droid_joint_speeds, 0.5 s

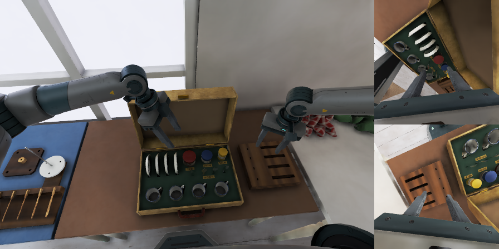R joints 89 64 -119 120 -107 65 -90, 464 -368 168, 0 0 -100, 50 87 0, 66. L joints 70 30 -82 111 -95 74 146, 498 8 246, -13 -36 -92, 93 -37 1, 70. Torso joints 845. Base. Head -5 53. Camera 130 -8 802, 60 -6 -80, -9 -100 0

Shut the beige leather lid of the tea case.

[0.00, 0.00, 0.00, 0.00, 0.00, 0.00, 0.00, 0.49, 0.51, -0.38, 0.05, -0.39, 0.27, 0.62, -1.19, 0.45, 0.000, 0.000, 0.000, 0.000, 0.00, 0.00]
